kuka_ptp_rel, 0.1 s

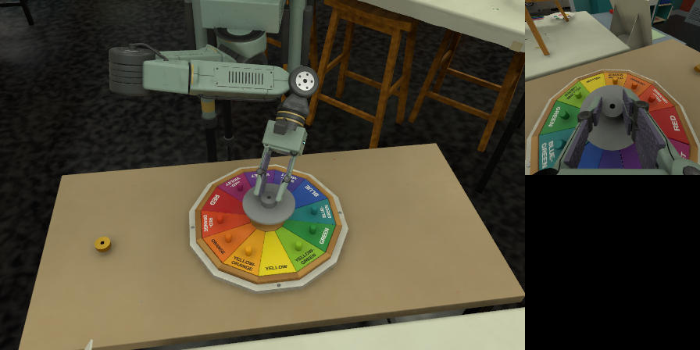R joints 38 111 -76 144 -114 106 115, 633 133 104, 79 -16 -60, -20 -98 0, 32. Torso joints 588. Base. Camera 1287 205 830, -69 -9 -72, -14 99 0

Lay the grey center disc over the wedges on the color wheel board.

PTP_REL {A1 0.05, A2 -0.03, A3 0.06, A4 0.02, A5 0.04, A6 0.07, A7 0.14}
GRIP(24.9)
